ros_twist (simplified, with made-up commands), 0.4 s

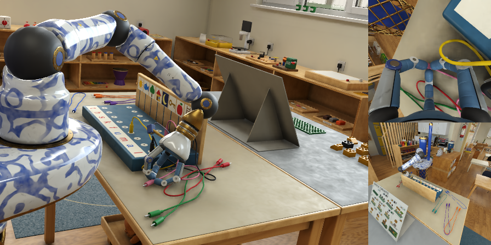R 374 -51 747, -59 11 -80, 79 -16 -60, 9, tips 0 -13 133, 10 5 133, -12 5 133. Base. Camera -364 -764 1244, 73 62 -30, 67 -73 12

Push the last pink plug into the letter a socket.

twist: {linear: {x: 0.000, y: -0.002, z: 0.035}, angular: {x: 0.00, y: 0.00, z: 0.00}}
gripper: {position: 0.000}
thumb: {thumb_x: 0.000, thumb_y: 0.004, thumb_z: -0.007}
index: {index_x: -0.007, index_y: -0.004, index_z: -0.008}
middle: {middle_x: 0.005, middle_y: -0.002, middle_z: -0.008}
cmd_vel: {linear: {x: 0.000, y: 0.000}, angular: {z: 0.000}}
